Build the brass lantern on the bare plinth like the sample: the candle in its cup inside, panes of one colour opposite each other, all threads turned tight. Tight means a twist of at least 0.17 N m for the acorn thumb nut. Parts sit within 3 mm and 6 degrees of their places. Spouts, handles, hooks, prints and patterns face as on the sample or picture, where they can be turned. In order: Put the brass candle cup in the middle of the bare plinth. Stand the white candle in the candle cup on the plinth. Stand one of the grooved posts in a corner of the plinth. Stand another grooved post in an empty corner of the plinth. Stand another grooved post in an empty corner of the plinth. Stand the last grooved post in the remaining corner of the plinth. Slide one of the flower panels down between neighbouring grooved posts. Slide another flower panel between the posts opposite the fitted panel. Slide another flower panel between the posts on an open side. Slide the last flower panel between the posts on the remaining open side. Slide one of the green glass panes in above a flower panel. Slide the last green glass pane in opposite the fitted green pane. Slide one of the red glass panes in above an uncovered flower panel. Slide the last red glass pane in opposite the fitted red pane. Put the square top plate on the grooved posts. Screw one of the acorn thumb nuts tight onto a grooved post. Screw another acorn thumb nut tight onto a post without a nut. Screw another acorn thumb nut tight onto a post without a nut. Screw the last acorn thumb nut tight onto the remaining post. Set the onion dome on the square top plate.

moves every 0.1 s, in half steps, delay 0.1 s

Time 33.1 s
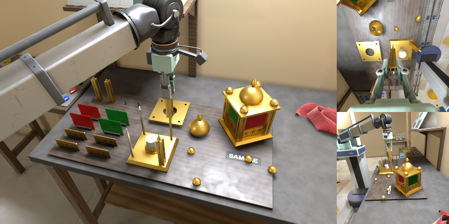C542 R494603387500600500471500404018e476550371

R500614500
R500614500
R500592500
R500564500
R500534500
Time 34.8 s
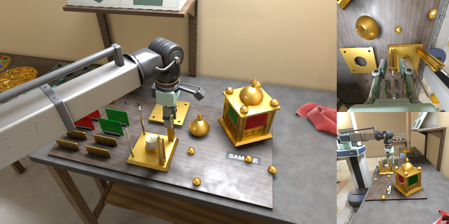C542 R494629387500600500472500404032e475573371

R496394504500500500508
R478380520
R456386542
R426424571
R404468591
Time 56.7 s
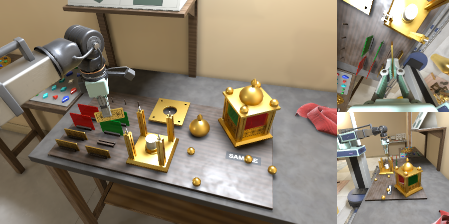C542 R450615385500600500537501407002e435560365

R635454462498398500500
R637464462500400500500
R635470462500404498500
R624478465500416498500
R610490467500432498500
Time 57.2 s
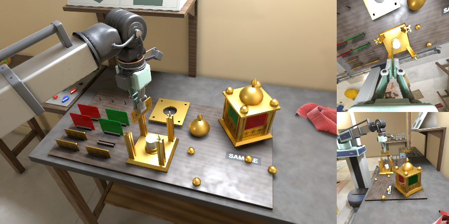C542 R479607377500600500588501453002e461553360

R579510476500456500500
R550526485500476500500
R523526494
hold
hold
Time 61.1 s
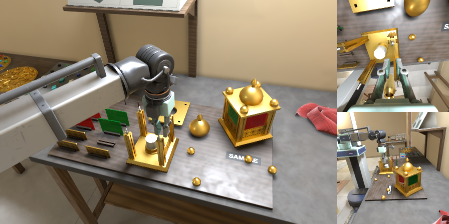C542 R487624374500600500591500459015e468568358

R385430508500586500500
R366468508500586500500
R356504509500586502500
R356526507500586502500
R360544508500588502500
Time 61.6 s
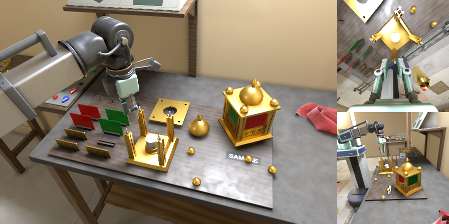C542 R464610376501600500551500414024e446557358

R367560506500588500500
R381582506500586500500
R401600506500582500500
R427614505502564502500
R451614503502544502500
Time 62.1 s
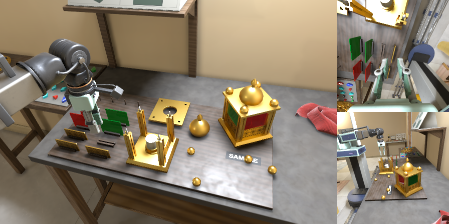C542 R435627377501600499485500401024e419573357

R474594501
R490568501
R498538500500502500500
hold
R500504500
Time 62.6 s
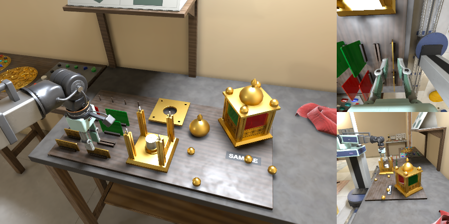C542 R430643377500600500472500404024e417584357

hold
hold
R500512500
R500526500
R500536500
R498538500
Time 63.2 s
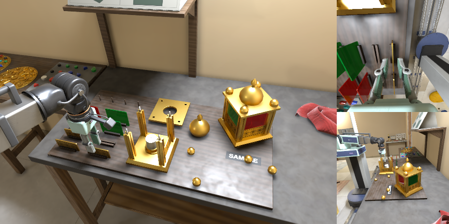C542 R430647378500600500472500404024e417587357

R498526500
hold
R500504500
R500500500500500500476
hold
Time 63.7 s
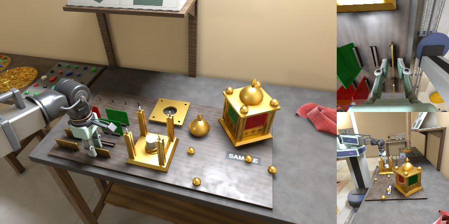C542 R430650378500600500472500404024e417590357

R500500500
hold
hold
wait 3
R500482500
R502464500500498500500
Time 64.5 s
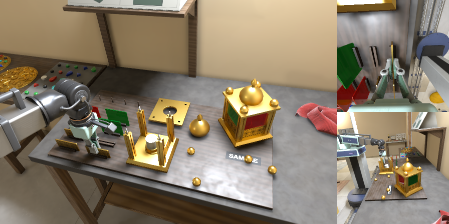C542 R430650378500600500472500404002e417589357

R508440501500488500500
R518426502500472500500
R532420503500446500500
R546420505500424500500
R560426506500408500500
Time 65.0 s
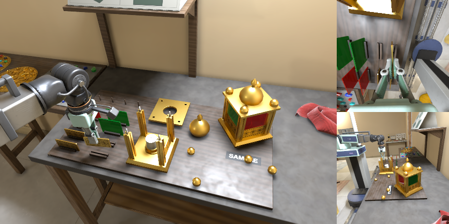C542 R434637378500600500491500400002e419580357

R568430507500402500500
R574432508500398500500
R578432508500398500500
R578434508498396500500
R578436508498398498500
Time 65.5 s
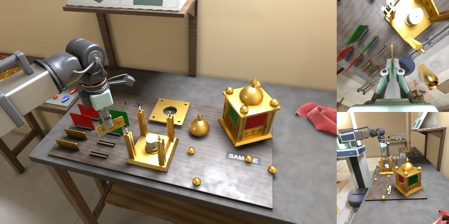C542 R448622379499600500559501419002e432568359

R574440508500404498500
R568446507500416500500
R558462506500440500500
R546478505500464500500
R530492503
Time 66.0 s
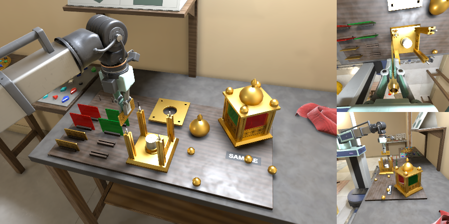C542 R463610381500600500595500467002e445557362

hold
hold
hold
hold
R500514500
R500528500
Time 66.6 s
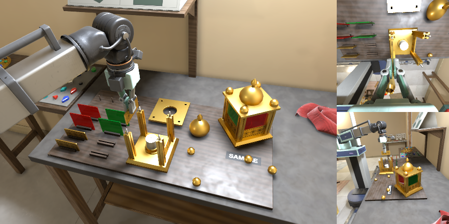C542 R466610381500600500596500471002e449556363

R500540500500498500500
R500542500
R500544500
R500552500
R500572500
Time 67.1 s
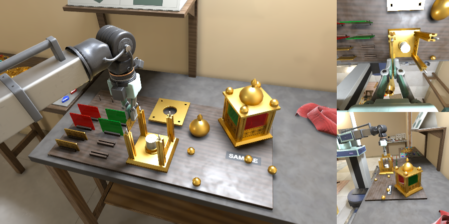C542 R466620381500600500596500472002e449565363

R500594500
R500610500
R500610500
R500588500
R500562500
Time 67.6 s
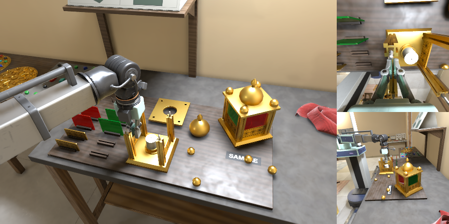C542 R466641381500600500596500472002e449582363

R500532500
hold
hold
R500502500500500500510
R500502500500500500509
hold
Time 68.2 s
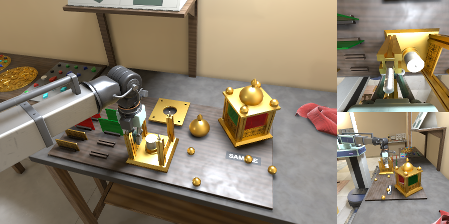C542 R466645381500600500596500472002e449586363

hold
hold
hold
R500482500
R498462500500502500500
R492426501500504500500
